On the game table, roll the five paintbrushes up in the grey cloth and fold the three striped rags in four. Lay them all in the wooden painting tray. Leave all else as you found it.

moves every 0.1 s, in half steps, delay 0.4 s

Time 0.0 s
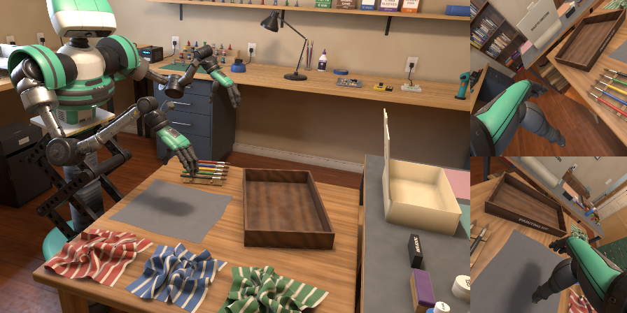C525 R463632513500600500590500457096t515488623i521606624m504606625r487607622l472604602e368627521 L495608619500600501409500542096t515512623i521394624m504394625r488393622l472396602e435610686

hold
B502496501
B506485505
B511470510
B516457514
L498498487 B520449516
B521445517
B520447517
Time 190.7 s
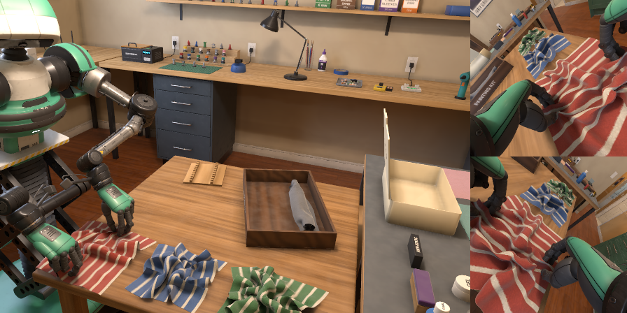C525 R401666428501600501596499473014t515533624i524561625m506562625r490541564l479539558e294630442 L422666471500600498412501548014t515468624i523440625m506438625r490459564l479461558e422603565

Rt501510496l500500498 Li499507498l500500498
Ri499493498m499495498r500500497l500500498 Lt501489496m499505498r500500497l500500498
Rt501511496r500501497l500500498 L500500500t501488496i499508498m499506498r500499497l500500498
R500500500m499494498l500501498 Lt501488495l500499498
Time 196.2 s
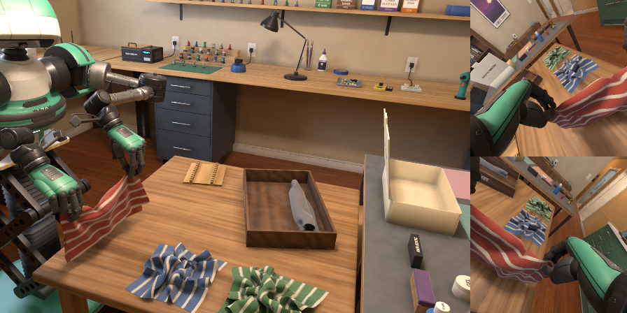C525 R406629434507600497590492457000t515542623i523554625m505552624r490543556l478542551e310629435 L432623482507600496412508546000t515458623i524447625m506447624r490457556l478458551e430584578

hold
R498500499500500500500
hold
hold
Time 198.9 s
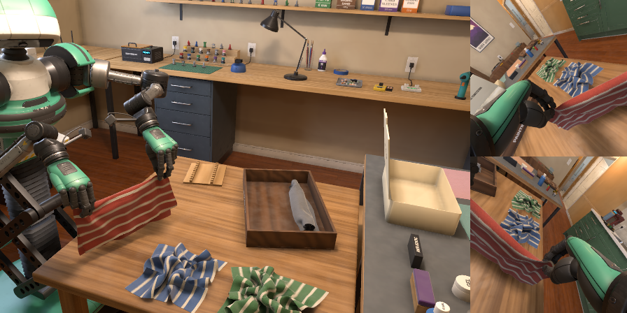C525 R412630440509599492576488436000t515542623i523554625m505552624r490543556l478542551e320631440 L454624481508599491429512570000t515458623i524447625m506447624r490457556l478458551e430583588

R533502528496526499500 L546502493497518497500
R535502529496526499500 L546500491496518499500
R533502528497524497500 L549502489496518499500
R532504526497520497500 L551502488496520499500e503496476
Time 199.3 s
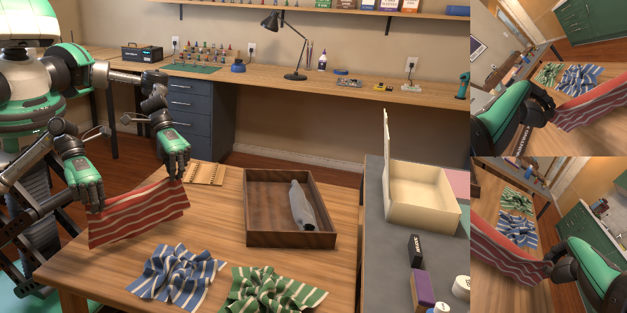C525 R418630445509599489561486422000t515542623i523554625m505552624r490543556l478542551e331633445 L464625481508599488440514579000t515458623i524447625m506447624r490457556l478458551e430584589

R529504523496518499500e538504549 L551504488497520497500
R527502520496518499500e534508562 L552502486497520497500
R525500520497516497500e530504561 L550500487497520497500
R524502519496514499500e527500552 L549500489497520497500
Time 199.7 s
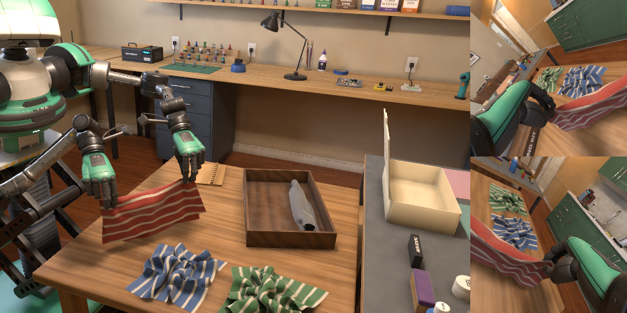C525 R425631451508599485545483412000t515542623i523554625m505552624r490543556l478542551e342632452 L475625479508599485451516586000t515458623i523447625m506447624r490457556l478458551e430584587

R520502516498514499500e523496542 L543500489497516497500
R517502513498512499500e520494531 L534502491499514498500
R512500510499508498500e515496521 L527502493499510498500
R508500509499506498500e510498515 L520500495499508498500
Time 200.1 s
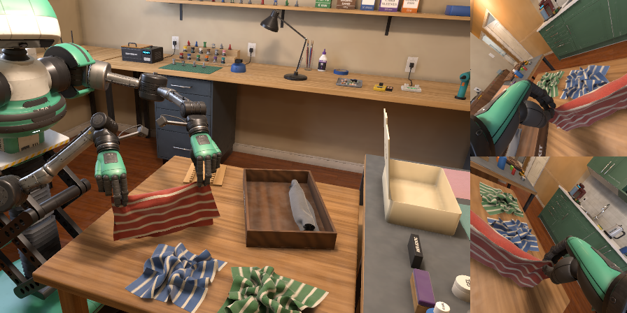C525 R431632455506598482534481408000t515542623i523554625m505552624r490543556l478542551e349633463 L486626476506598482464519591000t515458623i523447625m506447624r490457556l478458551e430584579

R505500504
L502498499
hold
hold
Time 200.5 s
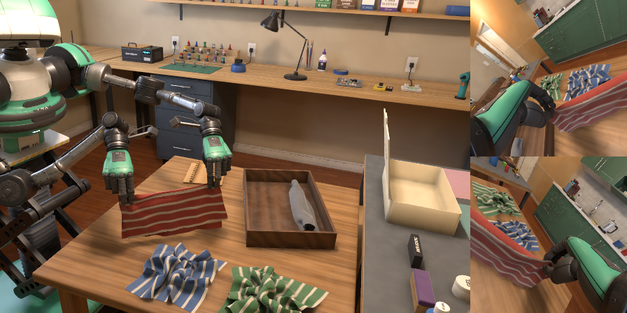C525 R434632458506598480527479406000t516542623i523554625m505552624r490543556l478542551e353632470 L492626474505598480473520594000t515458622i523447625m506447624r490457556l478458551e429585569

hold
hold
hold
hold
R495506511 L497506512498500501500
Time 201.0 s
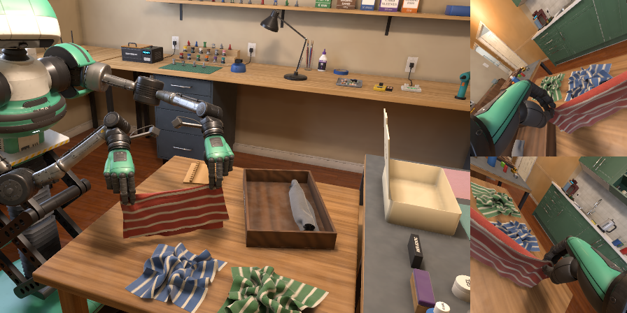C525 R435632458506598480526479406000t516542623i523554625m505552624r490543556l478542551e354632471 L493626474506598480474521594000t515458622i523447625m506447624r490457556l478458551e429585567

R492512521498500499500 L496512522496500501500
R491518531494500500500 L495518532494500498500
R490520533494500500500 L492518533494500498500
R488522534494500498500 L492524535496500499500
R489524532494500498500 L492524533494500498500
R489524530494500498500 L493524531494500498500
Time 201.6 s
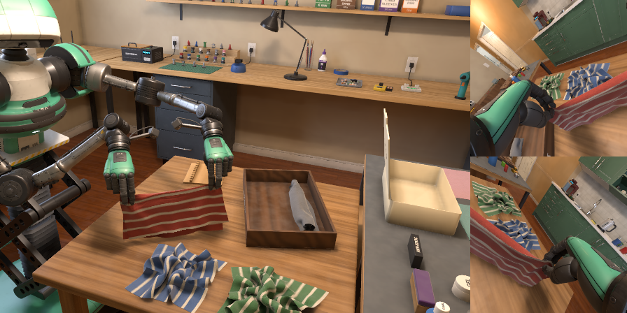C525 R434634461506598479525478406000t516542623i523554625m505552624r490543556l478542551e353632472 L493628477506597478474522594000t515458622i523447625m506447624r490457556l478458551e429586571

R491526531494500498500 L493524531494502500500
R491526531494500498500 L493526531494502500500
R491526531494500498500 L493526531494500498500
R490524528494500498500 L493526531494500498500
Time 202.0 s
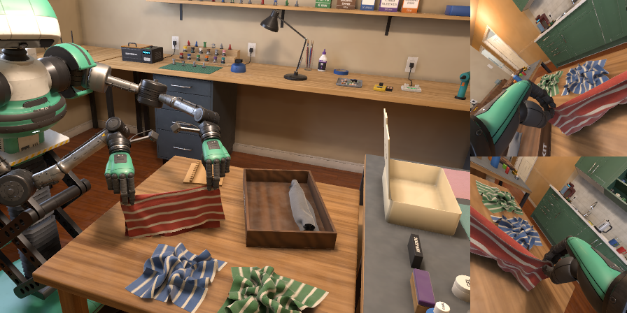C525 R432639468507596474525473407000t516542623i523554625m505552624r490543556l478542551e351634474 L491633484507596475474526593000t515458622i524447625m506447624r490457556l478458551e429591581

R490524526494500498500 L494526529492500498500
R493524525494500500500 L494528529492500498500
R493522523496500499500e497502503 L494528529494500498500
R493522525494500498500 L494526529494500498500
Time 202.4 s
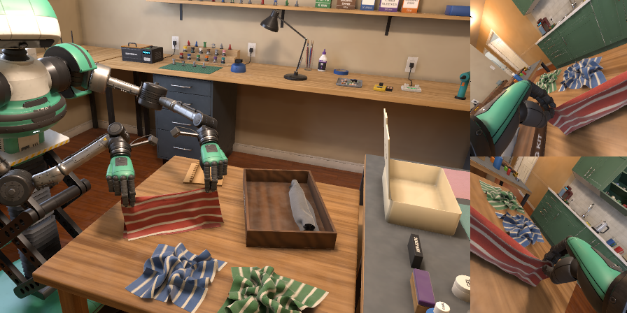C525 R430644474508595470525469408000t516542623i523554625m505552624r490543556l478542551e348636477 L489638490508595471475530592000t515458622i523447625m506447624r490457556l478458551e427596589

R490524526494500498500 L493528531494500498500
R492524529494500498500 L493528531492500498500
R492524529494500498500 L493526531492500500500
R492524527494500498500 L493526531494500500500e486512525
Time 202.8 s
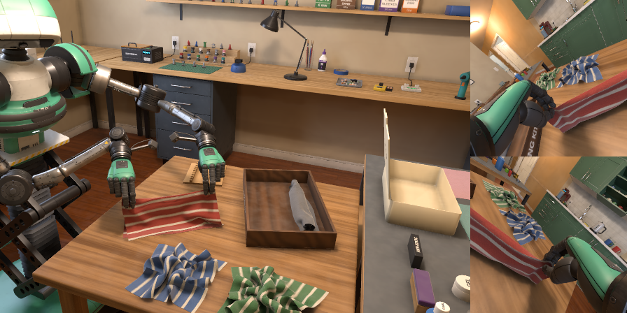C525 R429649479509594466524465410000t516542623i523554625m505552624r490543556l478542551e346637479 L488644496510594466475535590000t515458623i524447625m506447624r490457556l478458551e425600596

R492522527494500498500 L494526529494500498500
R492520527494500498500 L493526531494500498500
R490520526494500498500 L491526531494500498500
R491520524494500498500 L493524531494500498500
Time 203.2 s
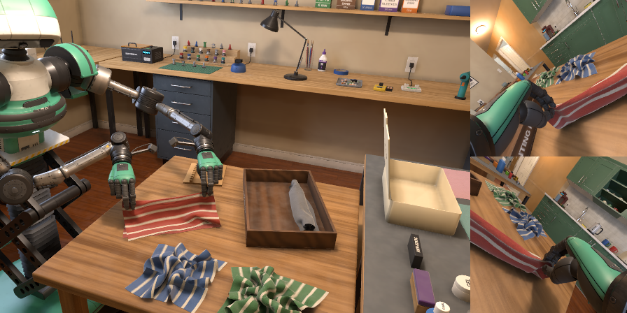C525 R427654485511592462524460411000t516542623i523554625m505552624r490543556l478542551e345638482 L486650502510592462476540588000t515458623i524447625m506447624r490457556l478458551e421604602

R493516525494500498500 L493524531494500498500
R493516523494500498500 L493524531494500498500
R494516521494500500500 L491524531494500498500
R495512517 L491522531494500498500
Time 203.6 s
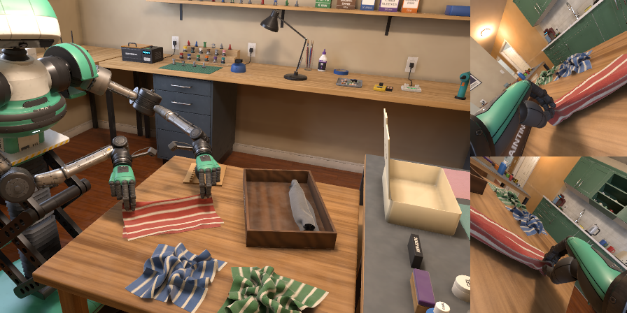C525 R426658489512590458523457413000t516542623i523554625m505552624r490543556l478542551e344638485 L484655507512590458476543587000t515458623i523447625m506447624r490457556l478458551e418607607

R496508513498500499500 L494518527494500498500
R496504507 L497512516
hold
hold
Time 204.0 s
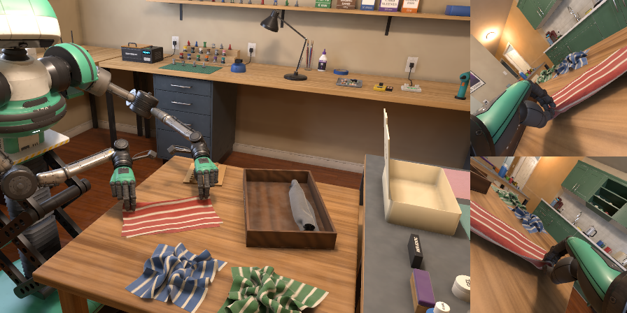C525 R425662494512588454523452415000t516542623i523554625m505552624r490543556l478542551e344638488 L482660515513588454477547585000t515458623i524447625m506447624r490457556l478458551e413611611

hold
Rt501513495i499492497m501496498r500500501l500500501 Lt502487495i498507497m500506497r500500501
Rt500500499i500502499m501505500r500499502 Lt501499499i500497499m500497500r500502503l501502503
Rt499486501i500513500m501515501r500499505l501499504 Lt500514501i500487500m500486501r500501505l501502506
Rt499480501i500515500m500518501r500498505l501498505 Lt499519502i500485500m500483501r500502505l501502507
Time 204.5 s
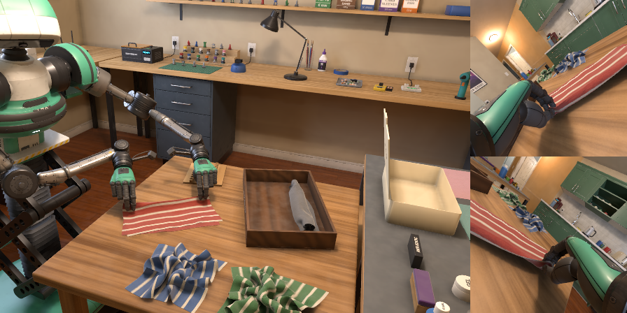C525 R424663496513588453523452416000t516542623i523554625m505552624r490543556l478542551e344638489 L482663518514587453477549584000t515458623i524447625m506447624r490457556l478458551e410613613

Rt499482502i500515501m500514502 Lt499519502i500486501m500486501
Ri500507501m500507501r500500502 Lt500509501r500500502l500501503
Rm500502500r500500502l500500502 Li500498500m500499500r500500502
Rr500500502 Lr500500502
R500500500r500500502l500500502 Lr500500502
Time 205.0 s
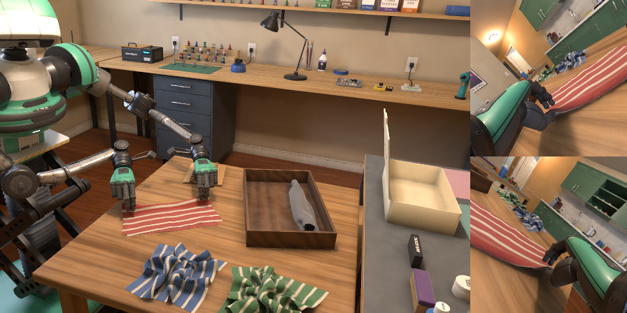C525 R424663496513588453523452415018t515532623i524564625m506565625r490542560l478541555e343638489 L482663518514587453477549584018t515468623i524436625m506435625r490459561l479460556e410613613

Rt500501500r500500502 Lr500500502
hold
Rr500499501l501499501
Rr500499501
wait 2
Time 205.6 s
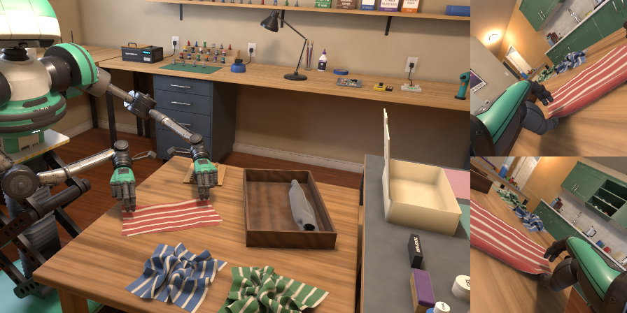C525 R424663496513588453523452415034t515522625i524571626m506571625r490541565l478540559e343638489 L482663517514587453477549584033t515477624i524429625m506429625r490459565l478461559e411613613

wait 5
R492498498t500497500i500503499m500503500 L501498504502502501500t500503500i500496500m500497500
R483496495502498501500 L504496507
R473496492506496502500e470514489 L507494510503500503500i500497500
R470492489508494502500i500501500 L507492512505498504500
R472482481510492503500 L507484512508496502500
R478470475511488505500 L505474510512492503500
R490458470513482506500 L503460503513488504500
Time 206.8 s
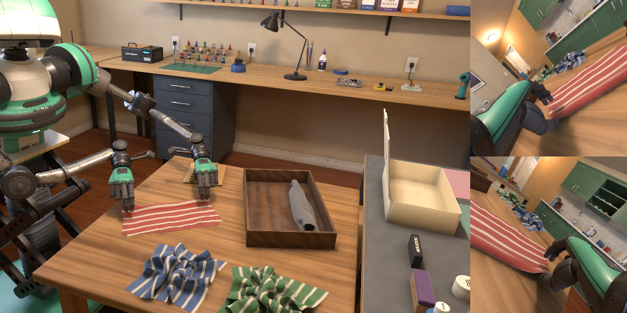C525 R422663495513588454523452415037t515521625i524573625m506573625r490540566l479539560e342639488 L482662518513587453477548585037t515479624i524427625m506427625r490459565l478461559e411613613

R499452466513480506500e491502454 L498456499515482506500e520440525
R506458466513478506500 L490460497515476506500
R510466467511480505500 L487468496514472508500
R509476469507480506500 L483476493510470509500
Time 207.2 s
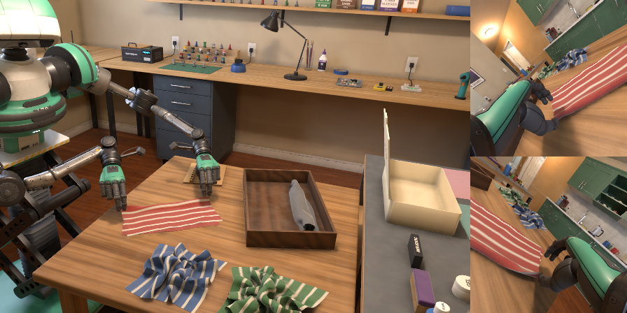C525 R417660493513591460528458414039t515520624i524574625m506574625r490540566l479539560e335642483 L484660521512589457475545586039t515480624i524426625m506426625r490459565l478461559e413609615

R510482472505482506500 L484482491510470507500
R510488474505482504500 L481486492510470507500
R510490474505482504500 L481488492508470507500
R513490468505478504500 L489492495505478504500
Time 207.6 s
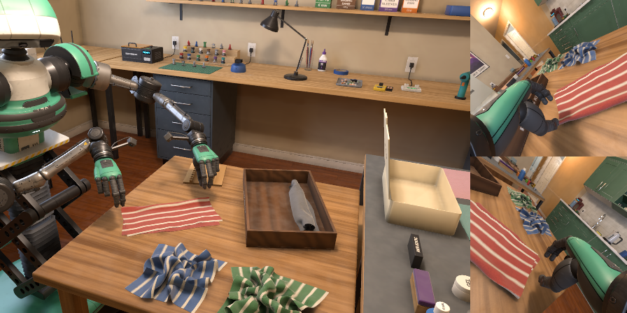C525 R418651486514595472544469416039t515520624i524574625m506574625r490540566l479539560e334642475 L482651521514594470458533585039t515480624i524426625m506426625r490459565l479461559e416597620

R518490461505474506500 L495496496501488502500
R519490456507470506500
R520490454507470506500 L498500499500498500500
R517488457507472504500 L496498499502494501500
